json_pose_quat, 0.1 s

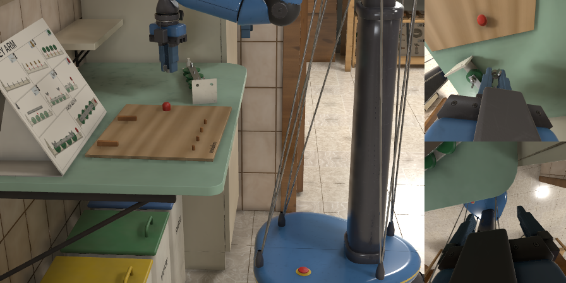R 271 -177 131, 0 0 -100, -4 -100 0, 94. L 476 162 101, 0 1 -100, 91 -42 0, 17. Base. Camera 177 1997 597, 9 -93 -36, -100 -9 -2
{"right": {"position": [0.271, -0.177, 0.131], "rotation": [0.000, -1.000, 0.020, 0.002], "gripper": 0.094}, "left": {"position": [0.476, 0.162, 0.101], "rotation": [0.001, -0.842, -0.540, -0.003], "gripper": 0.017}, "base": [0.000, 0.000, 0.000]}

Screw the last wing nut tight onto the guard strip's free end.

{"right": {"position": [0.272, -0.177, 0.130]}, "left": {"position": [0.469, 0.097, 0.100], "rotation": [0.002, -0.804, -0.594, 0.002], "gripper": 0.009}}
